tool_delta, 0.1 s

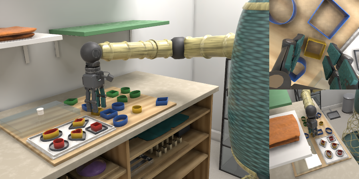R -182 419 1078, 1 100 0, -44 0 -90, 51. Camera 469, -1 31 95, 100 4 0

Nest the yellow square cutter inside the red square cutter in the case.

R500500508500500500500
